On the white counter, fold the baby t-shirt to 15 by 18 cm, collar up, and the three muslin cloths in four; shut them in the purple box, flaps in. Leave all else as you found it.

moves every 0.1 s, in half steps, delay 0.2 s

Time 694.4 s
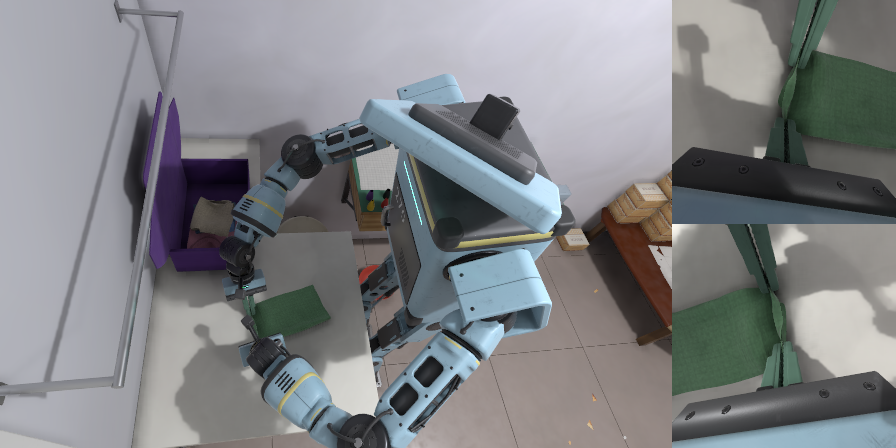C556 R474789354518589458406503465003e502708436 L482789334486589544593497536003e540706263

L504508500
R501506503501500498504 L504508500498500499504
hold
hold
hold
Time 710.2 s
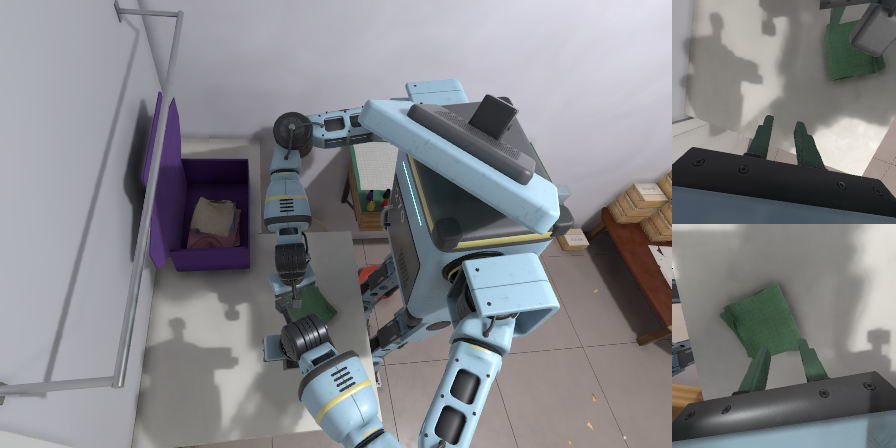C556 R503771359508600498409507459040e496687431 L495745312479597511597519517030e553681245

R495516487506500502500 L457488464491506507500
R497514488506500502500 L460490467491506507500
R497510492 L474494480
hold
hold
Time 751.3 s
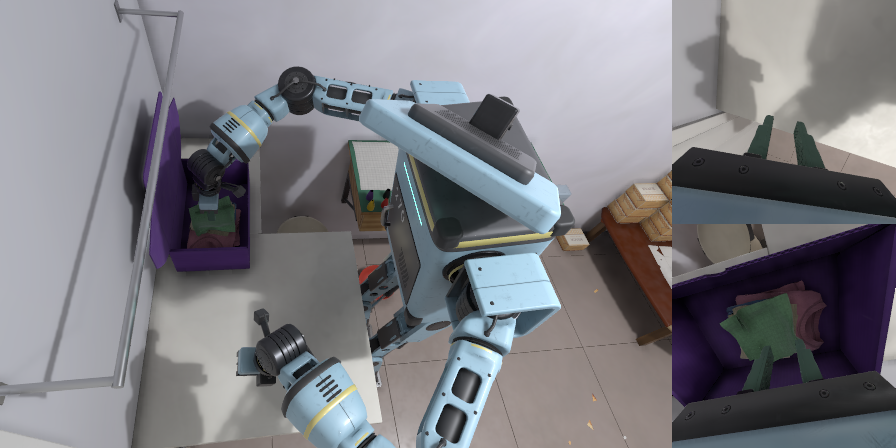C556 R439758419494600503511504401032e496675465 L484741303474596506596526511030e553679246

R505458513494500504500
R506460511
R505474509497500501500
hold
R500500500500500500500
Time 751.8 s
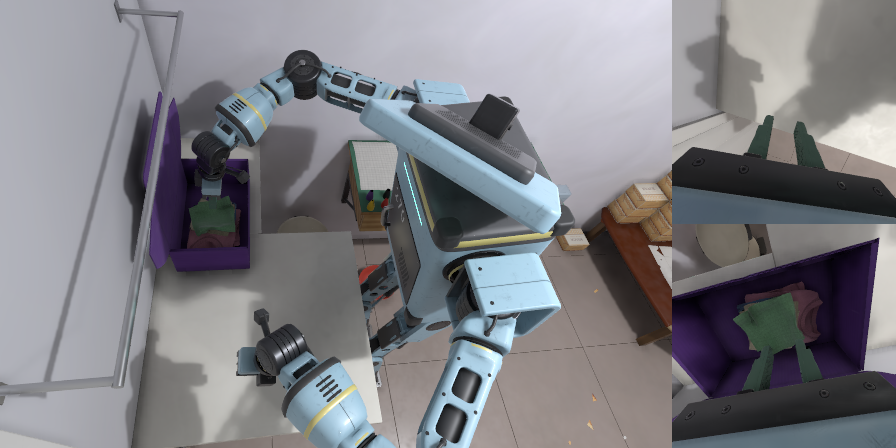C556 R441748422492600499511500401032e499670473 L484741303474596506596526511030e553679246

hold
R500498500500500500503 L497498501
R505484509501504503500 L489494506504502502500
R507470518502508505500 L477488512507504505503
R508462523502512505500 L471484516508504506500
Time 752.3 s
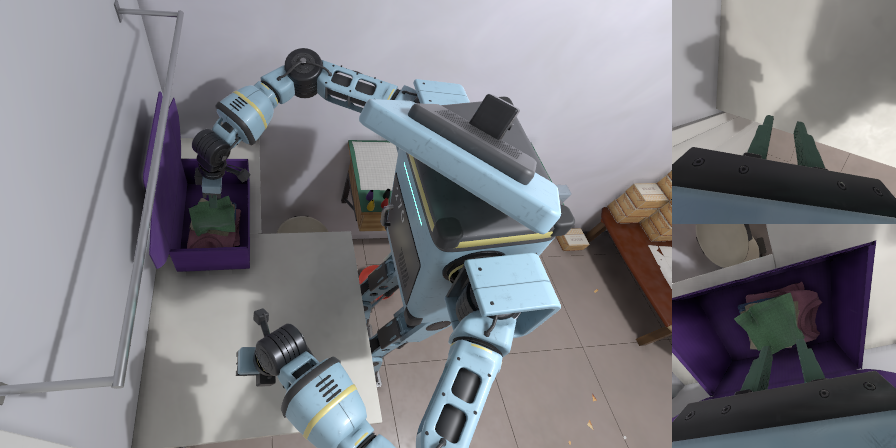C556 R441747423491600499510500401035e499669474 L483741303473596507596526511030e552680246

R507464525503512503500 L469484517509504504500e486492507
R507462525500512504500 L469484517509504504500
R504464526500512504500 L468482519508504506500
R503466528500514504500 L472484520507504505500
R501468529498514504500 L470486520507502505503
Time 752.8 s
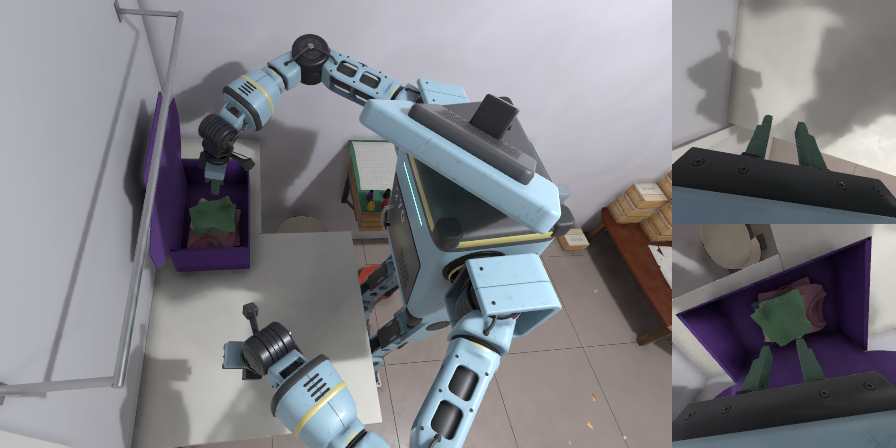C556 R443737429486599502499502400035e503663481 L475736308470594515595529509033e548678248

R500468530498516506500 L470486520509502504500
R498470530498516506503 L470486520509502504500
R497470532496516505500 L470486520509502504500
R494470534494518504500e518484523 L471488522507502503503
R492470538493520506500 L469486521507502503500
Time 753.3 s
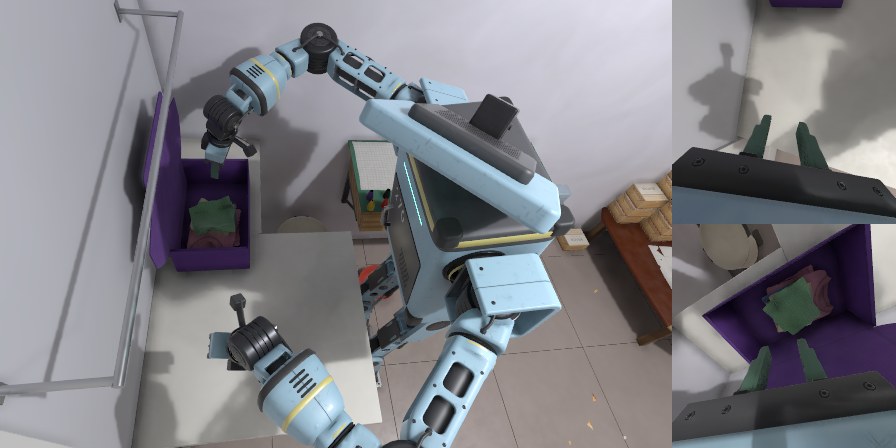C556 R443728437482598502485499401038e507659488 L467733313467591523594532510036e544679251

R490470539492520508500 L468486523507502503500
R489470541491522507500 L470488524507500503500
R486468542490524509503 L470488524507500503500
R485470546489526510500 L468488523507500503500
R485470546488526512500 L467488525508500501503
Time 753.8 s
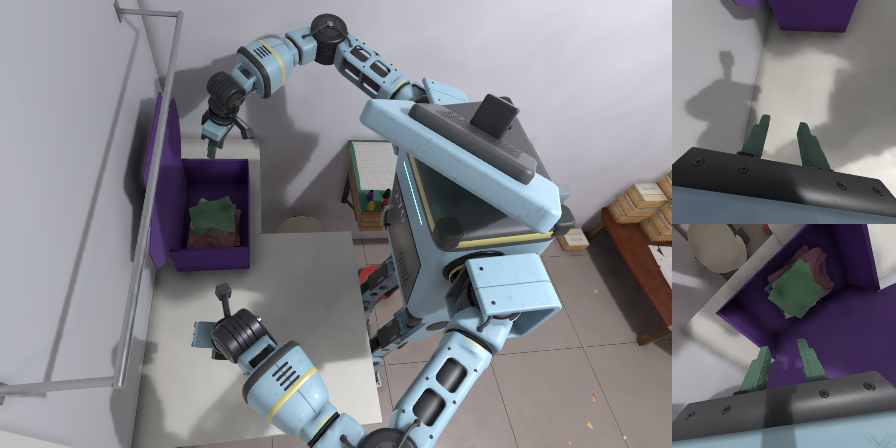C556 R440720448476597498466490407041e514657496 L458729319465589530594534511039e538679255

R485474546486526512500 L468488530508500501500
R482474547486526512500 L465486531510498502500
R482476547488526512500 L464488532510496502500
R482478547488526512503 L464486532510496502500
R481482544489526510500 L463486534510496502500
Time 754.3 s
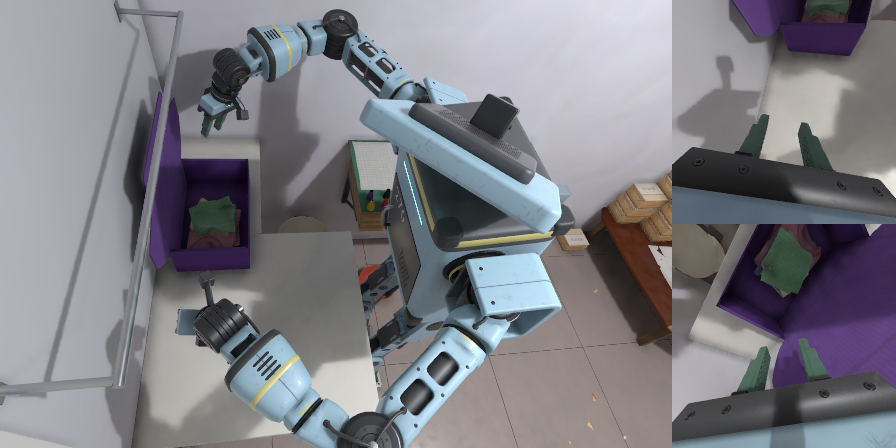C556 R435713461464593494446475420041e521658504 L449726327463585536593534515042e532680262

R481486544489526510500 L461488535510496502500
R481492540489524510500 L463490536510494502500
R481496540490524509500e511500509 L463488536509494499500
R480498537490524509500 L463486534509494499500
R476498535488524508500 L465488535510494502500
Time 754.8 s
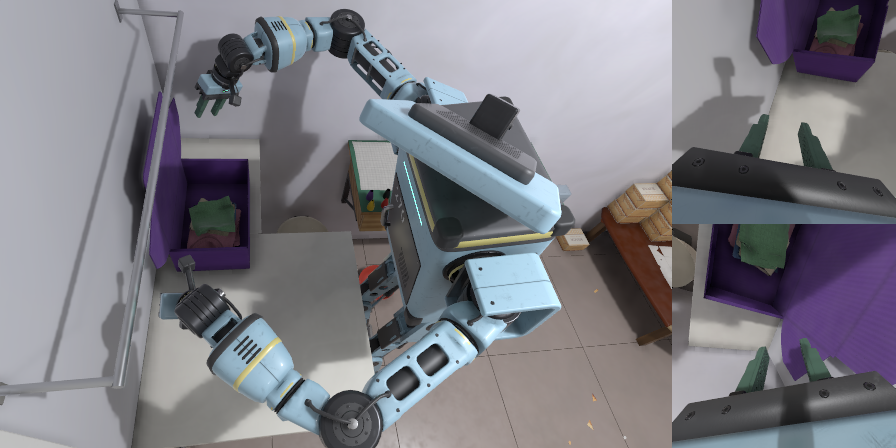C556 R430710472455589494432461437044e525659508 L439723337461582542592533522042e525681270

R473502538486526507500 L468492534508494501500
R469500541482526507500 L468492534508494501500
R467500540480528507500 L467490531508496501500
R465500540480528507500 L470492529506496501500
R465502535481526505500 L473494528504496500500
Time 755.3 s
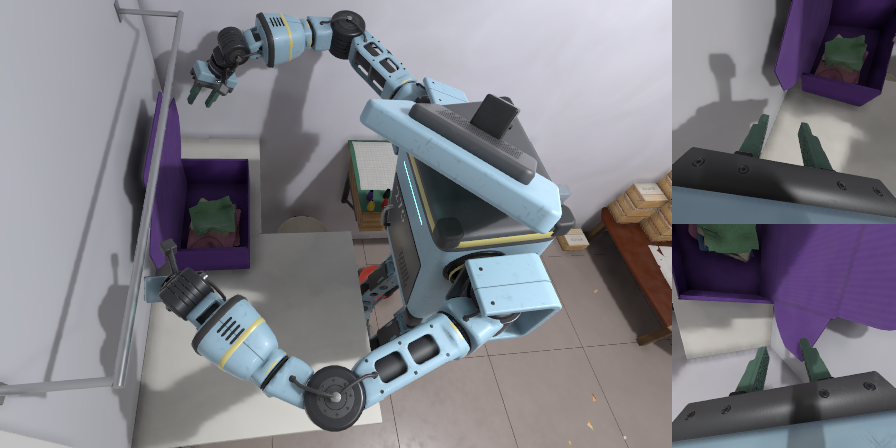C556 R423709482448585493423449462044e525661508 L430720346458578547590531529042e519682280

R466502533481522505500 L476494525504496500503
R467502527483520504500 L482496523
R469500521486518503500 L483498519502498501500
R472500514490512502500 L486500518
R475502509495508502500 L487502514
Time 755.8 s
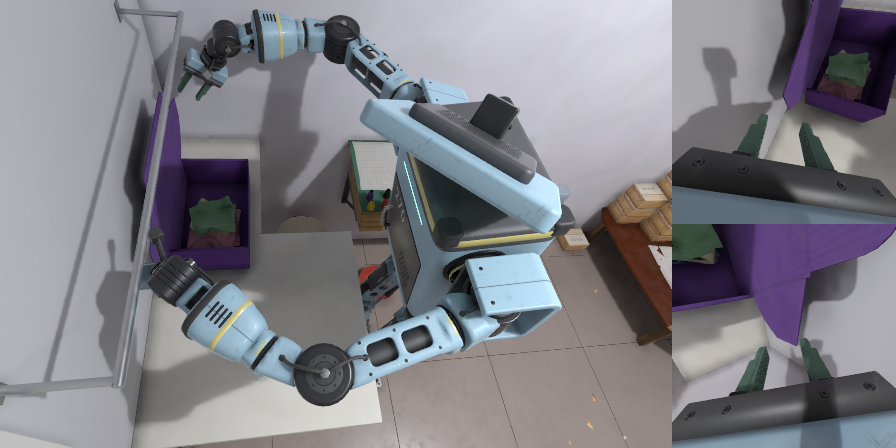C556 R414710490443582491419443488044e521663505 L424718352457576548590530533045e515681288

R479504504497504501500 L488502512
R481504498 L490504513
R483508499 L492506509
R486508498 L494506508
R492504499 L496504505
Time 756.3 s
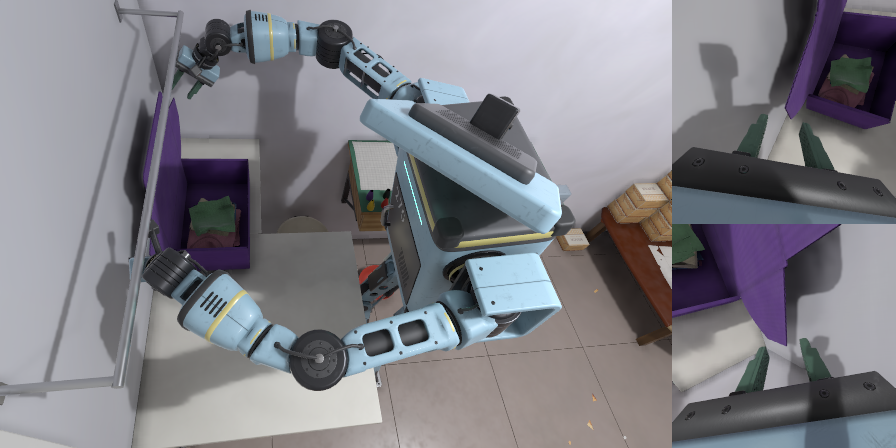C556 R408711491442581490419442492044e516665501 L421719356457576548589530533045e513681294

hold
hold
hold
R494508499 L497506512500500500497
R487516499 L494512524
R486518498 L494514530
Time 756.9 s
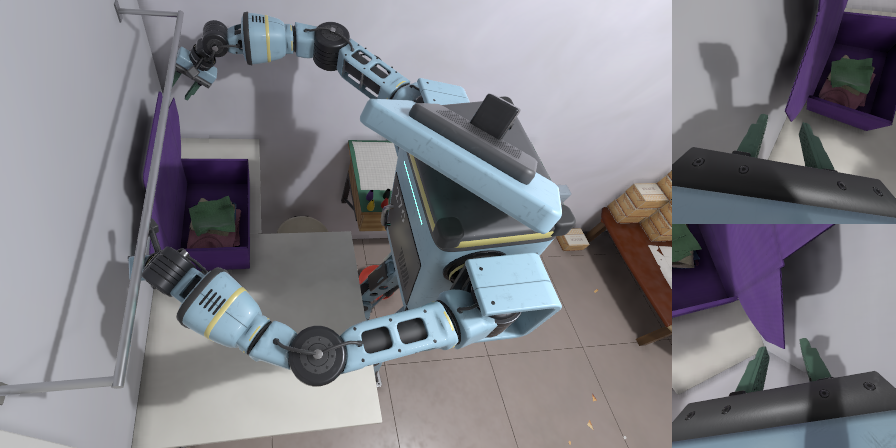C556 R407712491442581490419442492044e515665500 L420720357456576548589530533045e513682295

R487516501 L493512525500500500497
R487516499 L494510524
R490518498500500500497 L494510519500500500497
R492518499 L495506515
R494520499500500500497 L497504512500500500497
